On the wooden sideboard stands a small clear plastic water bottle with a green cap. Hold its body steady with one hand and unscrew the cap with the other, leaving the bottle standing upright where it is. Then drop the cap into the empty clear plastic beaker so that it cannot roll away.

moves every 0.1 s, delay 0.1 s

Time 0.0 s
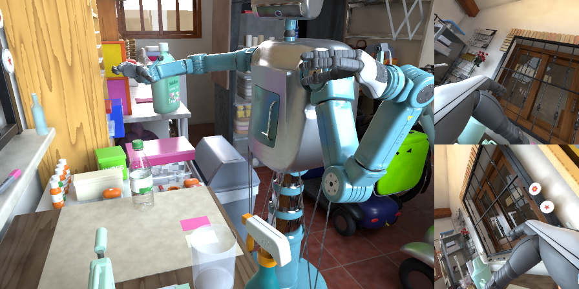C522 R427539510541512410418462457096t515488623i521606624m504606625e473542617 L537520391404513525528544586096t515512623i521394624m504394625e578594420

hold
R500501499 L497501502499501499500t500494501i500506501m500506500
R500503497500500499500 L492503504497503498500t500489501i500511501m500512500
R501506495500501498500 L486506508494505497500t500489501i500512501m500512500
R501508494501501498500 L480509512492508496500t500488500i500512500m500512500
R501510493501501497500 L474510515490510494500t500488500i500511500m500512500
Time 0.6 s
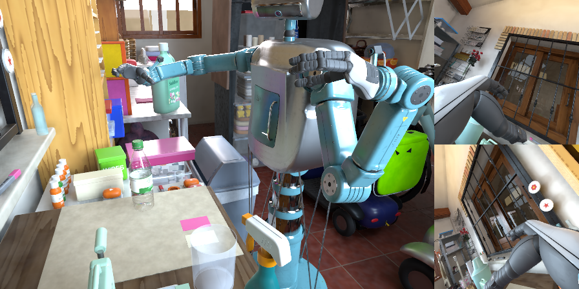C522 R427541509541511409417463458096t515488623i521606624m504606625e473543617 L533522394406518529534548581080t515501624i521407626m504406625e577594421

R501512491501501497500 L470512517488511493500t500488500i500511500m500512500
R501515489501501496500 L469513518487512493500t500493500i500506500
R502516487501501495500 L469513519488512493500t500488499i500507499m500503499
R502518486502502495500 L468513519488512493500t500499500i500502500m500502500
R502519485502502495500 L468513519487512493500t500497500i500503500m500504500
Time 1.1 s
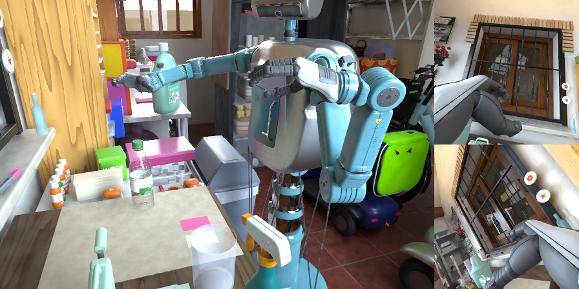C522 R428548503540510409414470459096t515488623i521606624m504606625e472547614 L518530404417537542556557560050t515485624i521421625m504419625e575595421

R502520485502502495500 L468513519487512493500t501488498i500509499m500506499e492495493
R502520485501502495500 L468513519487511493500t502472494i500519497m500510498e491493491
R502521484501502494500 L468513519487511493500t500496500i500503500m500502500e492491490
R502521484502502494500 L468513519488512493500t499511502i500493501m500497501e492489488
R502520484502502494500 L468513519488512493500e490488487
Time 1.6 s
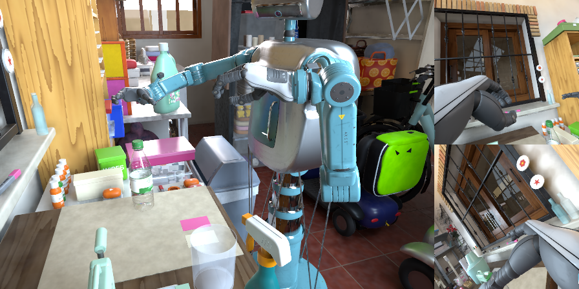C522 R429559495538509408410480461096t515488623i521606624m504606625e471553609 L501537414434558547574560531027t516470622i521431624m504426624e572591417

R502520485502502494500 L468513519488512493500e487486487
R502520485502502495500 L468512520487512493500i500498500
R502520484501502495500 L468512520487511493500
R502521484501502494500 L468513520487511493500
R502520484502502495500 L467513520488512493500
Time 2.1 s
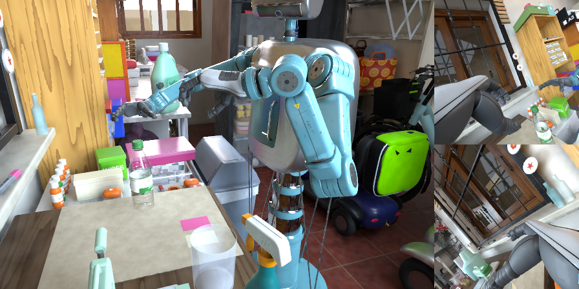C522 R430570486536507407407491464096t515488623i521606624m504606625e471559602 L484545425453577544585552500046t515484624i521423625m504422625e565583410

R503520485502502496500 L467513520488512494500
R503519486501501496500 L468512520488511494500
R503518487501501497500 L468512521487511493500e464484502
R503516488501501498500 L467513521487512493500
R503516489 L467513522488512493500
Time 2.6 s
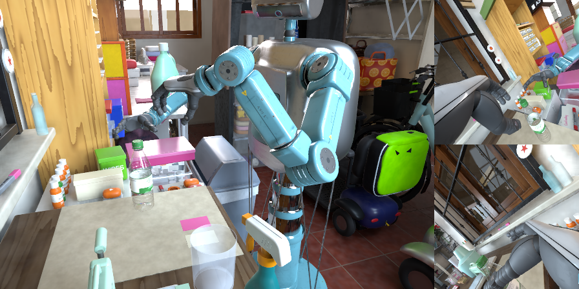C522 R432580479534507406406498466096t515488623i521606624m504606625e472566595 L468553435473591532588537470046t515484624i521423625m504422625e549574407

R503514490500500499500 L468513521488512494500
R503513491 L468515521487511494500
R503511492 L468517521487511494500
R502510493 L471518520489511494500
R502509494 L474517518490510494500
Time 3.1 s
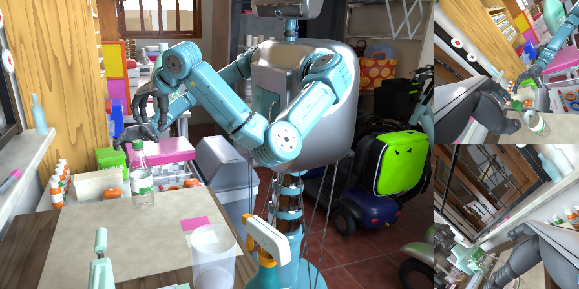C522 R433587474534507406406500466096t515488623i521606624m504606625e474571589 L451562446491599514582516445046t515484624i521423625m504422625e529564413

R502507495 L478516515491508495500
R501506496 L482514512493506497500
R501505497 L487511509495505498500
R501504497 L491507506496503499500
L495504504498502499500
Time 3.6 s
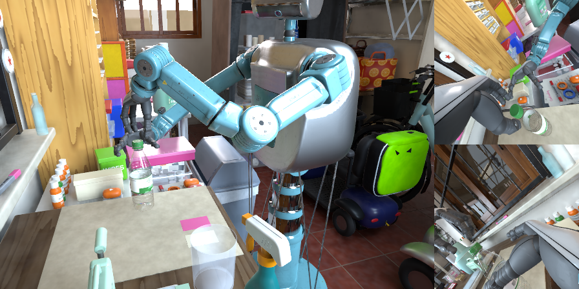C522 R434591471534507406406500466096t515488623i521606624m504606625e475573586 L442569452499600501574501433046t515484624i521423625m504422625e518558422

hold
R500500500 L499500500
hold
hold
R502502496t500505501i500495501m500495500
R504505488 L499499500
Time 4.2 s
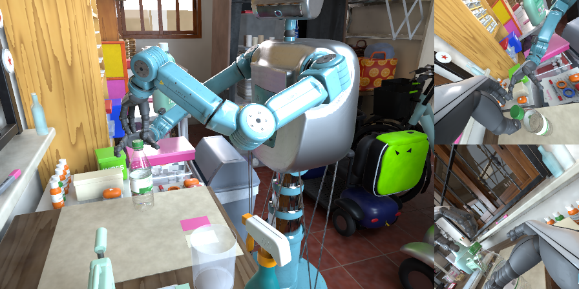C522 R434591471534507406406500466096t515488623i521605624m504606625e475574585 L441570452500600500574500432046t515484624i521423625m504422625e517557423

R507510478i500495501m500495500 L498500500
R510514469t500506500i500495500m500495500 L498501500
R512517464t500506500i500495500m500495500 L499503500
R512517463t500506500i500496500m500495500 L500504500
R510514466t500506500i500496500m500495500 L500504500
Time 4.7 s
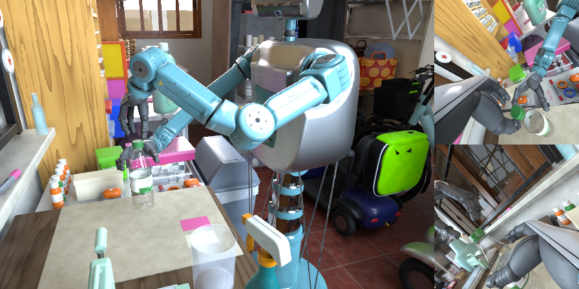C522 R439597457534507406406499466084t515498624i521596625m504597625e478578573 L440570452500600500574500432046t515484624i521423625m504422625e516557424

R509509472t500506500i500495500m500495500 L500504500
R507506479t500506500m500495500 L499505500
R505504485t500506500i500496500m500495500 L500505500
R503502491t500505500i500495500m500495500 L500505500
Rt500505500m500495500 L500504500
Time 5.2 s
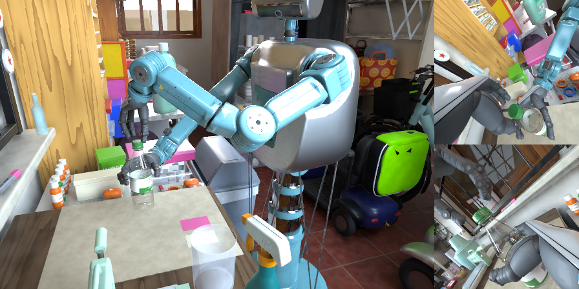C522 R443602445534507406406500466068t515506624i521589625m504590625e483579558 L440573452500600500574500432046t515484624i521423625m504422625e517559424

Rt500505500i500495500m500495500 L500504500
Rt500505500i500495500m500495500 L500504500
Rt500504500i500495500m500495500 L500504500
Rt500504500i500495500m500495500 L500504500
Rt500504500i500495500m500495500 L500503500
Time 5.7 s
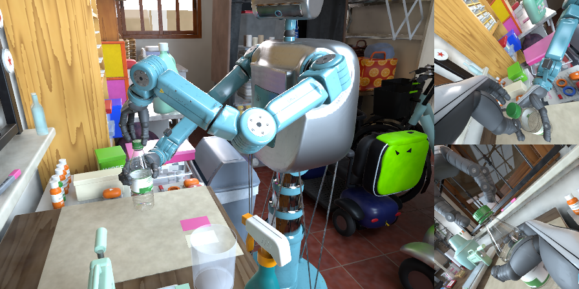C522 R443602444534507406406500466054t515513624i521582625m504582625e483579557 L440575452500600500574500432046t515484624i521423625m504422625e517560424

Rt500504500i500495500m500495500 L500503500
Rt500503500i500495500m500495500 L500503500
Rt500498500i500501500m500495500
Rt500498500i500501500m500495500 L500502500
Rm500495500
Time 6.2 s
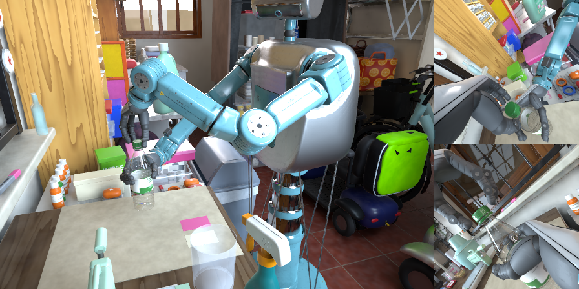C522 R443602444534507406406500466046t515515624i521577625m504574625e483579557 L440576452500600500574500432046t515484624i521423625m504422625e518561424

Rm500495500 L500502500
Rm500495500
Rm500495500
Rm500495500
Rm500495500
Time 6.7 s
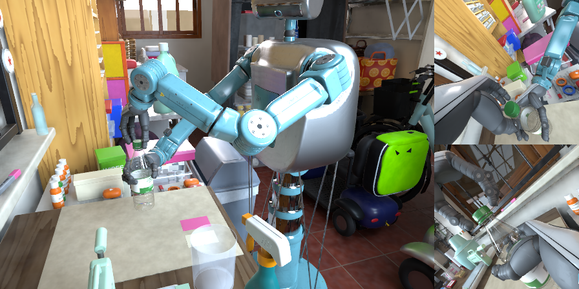C522 R443602444534507406406500466043t515514624i521578625m504567625e483579557 L440577452500600500574500432046t515484624i521423625m504422625e518561424

Rm500495500
Rm500495500
Rm500495500
R500501500m500495500
R500503500m500497500
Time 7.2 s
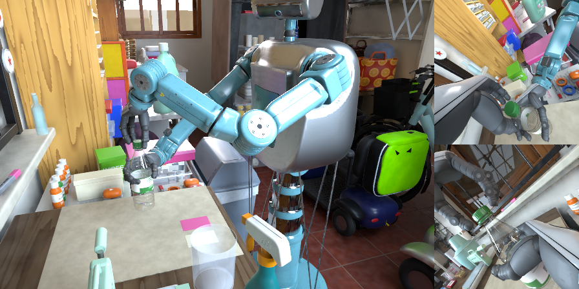C522 R443602444534507406406500466039t515514624i521578625m504559626e483579557 L440577452500600500574500432046t515484624i521423625m504422625e518561424

R500505500t501517498i500490499m500496498
R500506500t502532493i500481496m500493496
R500507500t503539488i499476494m500489494
R500508500t501533489i499482495m500489494
R499509501t500528491i499487497
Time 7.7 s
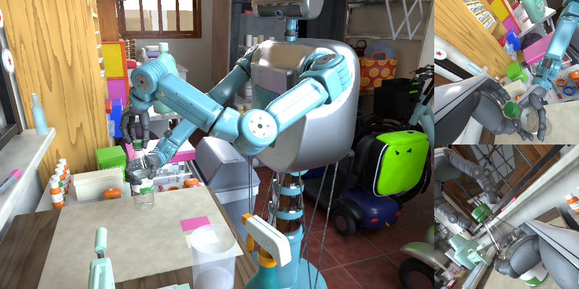C522 R443602444534507406406499466019t518527622i521566623m504555623e484579556 L440577453500600500574500432046t515484624i521423625m504422625e518561424

R499509501
hold
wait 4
Rt499526492 L498501499
hold
hold
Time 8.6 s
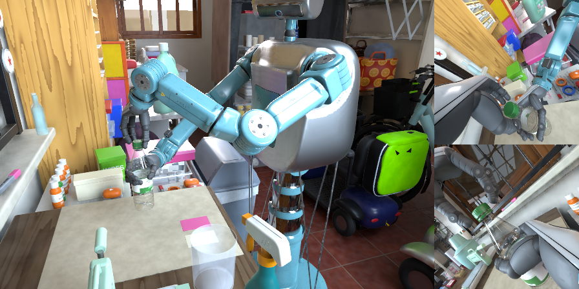C522 R443602444534507406406498466018t518527622i520565623m504554622e484579555 L440577453500600500574500432046t515484624i521423625m504422625e518561424

Lt500498500
Rt498526492m501492497 L499501498t500494500i500505500m500504500
hold
L499500498t500495500i500505500m500504500
Lt500496500i500504500m500504500
Lt500496500i500504500m500504500
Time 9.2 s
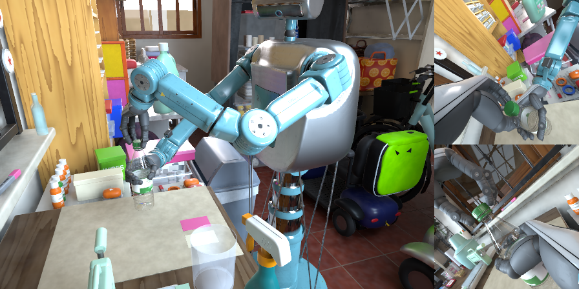C522 R443603444534508406406499466018t517527622i521565623m505554623e484579555 L440577452500600500574500432035t515478625i521428625m504427625e518561424

L499501499t500496500i500504500m500504500
Lt500495500i500499500m500504500
Rt497526491 Lt500495500i500499500m500504500
Lt500498500m500504500
Li500502500m500499500
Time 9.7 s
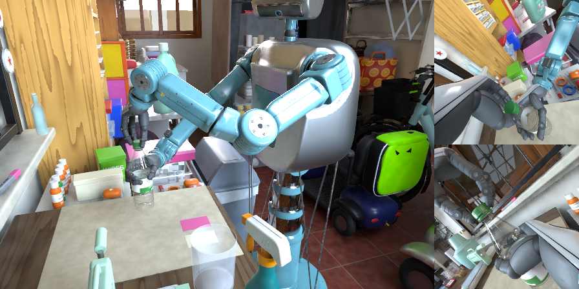C522 R443603444534508406406499466017t517527621i521565623m505554623e484579555 L440577452500600500574500432027t515472625i521429625m504432625e518561424

Lt501484495i500512497m500504498
Lt503468487i499522493m500510496
Lt505459479i499528489m500514494
Lt504466485i499523492m500511496
L499500500500498500500t503473489i499520494m501508497
L499500500500496500500t503469486i498523492m501509497
L499500499500495500500t504465483i498525491m501510496
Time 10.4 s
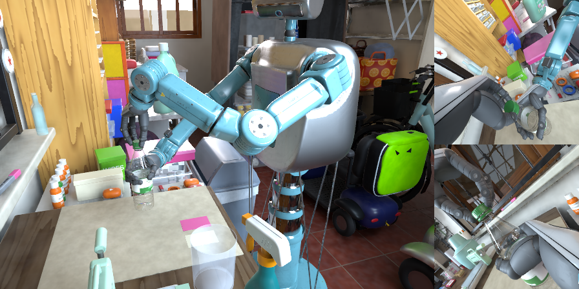C522 R443603444534508406406499466017t517527621i521565622m505554623e484579555 L440577452500600500575500433022t515469624i522430625m504434624e518561424

L499500499500495500500t505463482i498526490m501511495
L499500499500496500500
L498500499500496500500t507462481i500528490m501513495
Rt497525492i500489497 L498500499500495500500
L499500499500495500500
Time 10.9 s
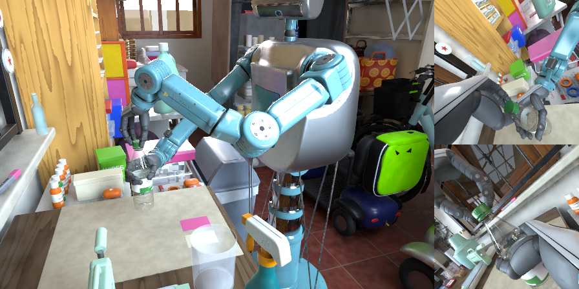C522 R443603444534508406406499466017t516528621i521565623m505554623e484579555 L440577452500600501580501440022t513469624i521431625m504434624e519562423

L499500500500495500500
L499500500500495500500t507464483i495524491m500511496
L499500499500495500500t507471487i494519493m500509496
L499500499500495499500t508473489i495518494m500508497
Rt496525492i500491499m500491496 L498500499499495499500t509470487i497520493m500509496
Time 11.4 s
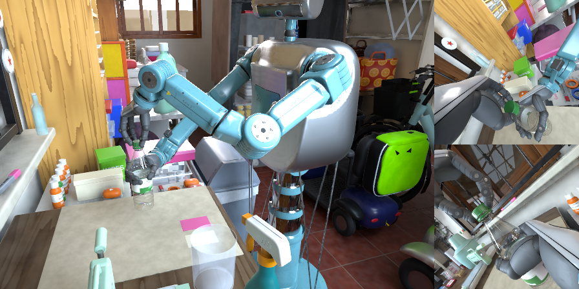C522 R443603444534508406406499466016t516528621i521564622m505554623e484579555 L440577452499600501585501447022t513469624i524432625m505434625e520564423

L498500499499495500500t510466485i498522492m500511496
L499500499500495500500t510463481i497525490m500512495
L499500498500495500500t511461480i497526490
L498500498500495500500m500512495
Ri499488497 L498500498500495500500
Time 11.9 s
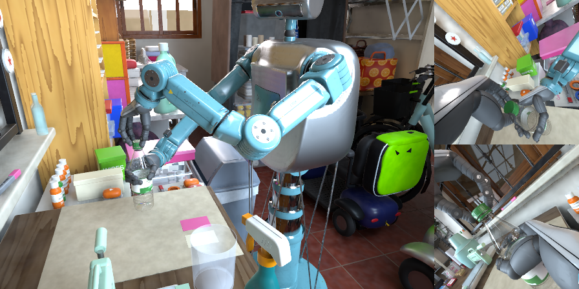C522 R443603444535507407406500465017t516528621i522566623m505554622e483578555 L440577452500600500589500454021t511469624i521432625m504434624e520564423

L499500498500496500500
hold
L498500498t514461480
hold
hold
L499500499499495500500
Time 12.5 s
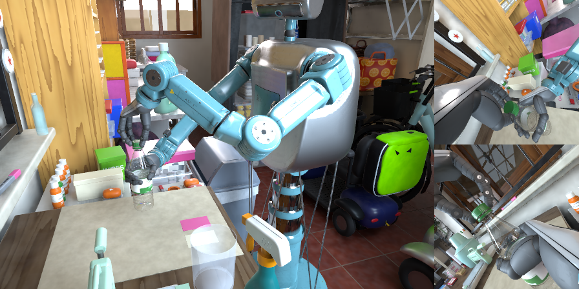C522 R443603444535507407406500465017t515528621i522565622m505554622e483578555 L440577452500600501591500458021t511469624i521432625m503434624e521565423

L499500499500492500500t515461479
L499500499500493500500
hold
hold
L498500499500494500500t517461480
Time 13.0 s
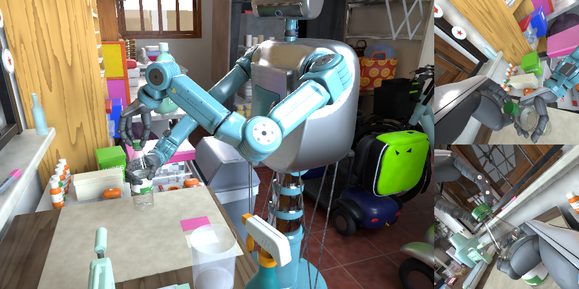C522 R443603444536507407407500464016t515528621i522565622m505554622e483578555 L440577452499600500593501464021t510469623i521432625m503434624e521565423

L499500499500491500500
L499500499
Rt498524493i499490498 Lt518460479m501513495
hold
hold
L498500499500493499500t520460479
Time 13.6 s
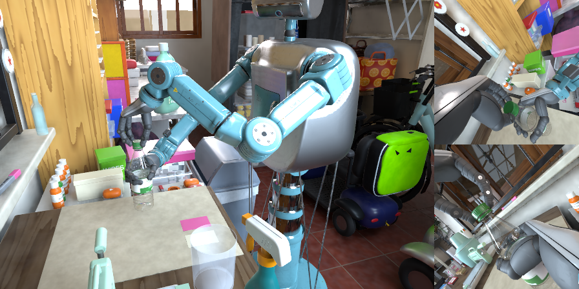C522 R443603444536508407407500464017t515528621i521565622m505554622e483578555 L440577453499600500595501469021t510469623i522432625m504433624e521566423

L499500499500490499500
L499500500
L499500499499496500500
Lt521460478i498526489
hold
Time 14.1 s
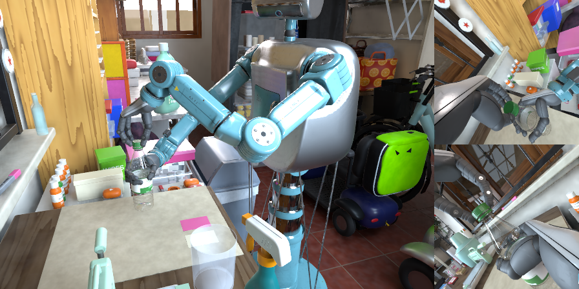C522 R443603444536508407407500464017t515528621i521565622m505554622e483578555 L440577453500600500597500477022t510469623i522432625m504433625e521566424

L499500499500497500500
L499500500500494500500
L499500500500491500500
Rt503526492i499488497m500493497 L499500502
Lt499465483m500505498
